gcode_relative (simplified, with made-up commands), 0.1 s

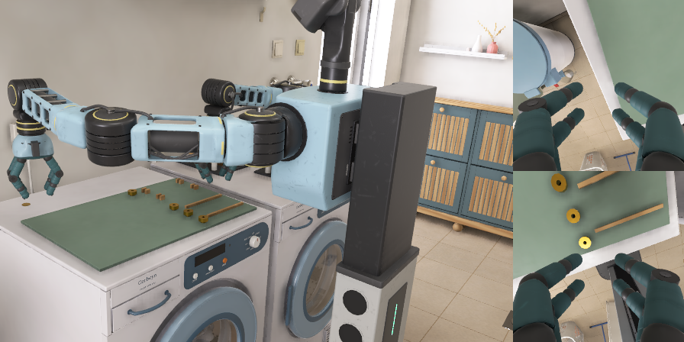R 360 36 993, 0 -1 -100, -38 -93 1, 37, tips 19 -26 131, 19 27 131, -19 27 131, -19 -26 131. L 568 426 995, 0 -1 -100, -38 -93 0, 36, tips 19 26 131, 19 -26 131, -19 -26 131, -19 26 131. Base. Camera -485 999 1420, 57 -77 -30, -79 -61 6

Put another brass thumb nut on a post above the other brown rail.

T1 G91 G1 X0.0 Y0.0 Z0.0 A0.0 B0.0 C0.0 S37.4
T2 G91 G1 X0.0 Y0.0 Z0.0 A0.0 B0.0 C0.0 S36.4
M100 (base) -0.2 11.6 0.0
